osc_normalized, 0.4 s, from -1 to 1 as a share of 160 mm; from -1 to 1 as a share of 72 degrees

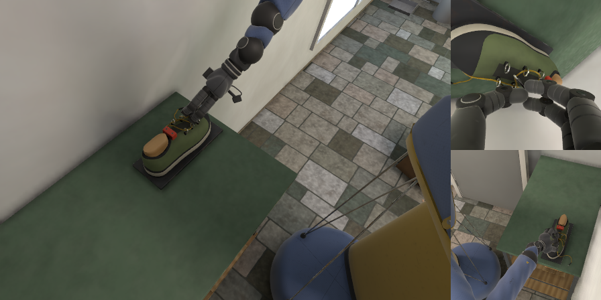R 685 -326 128, 65 41 -64, 0 84 54, 0, tips 0 -8 157, 15 7 160, -15 6 159. Base. Camera 585 218 792, -2 -54 -84, -100 -4 5

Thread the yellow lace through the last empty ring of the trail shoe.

[-0.002, -0.002, -0.006, 0.004, -0.006, 0.009, 1.00, 0.000, 0.000, 0.000, 0.000, 0.000, 0.000, 0.000, 0.000, 0.000, 0.000, 0.000, 0.001]
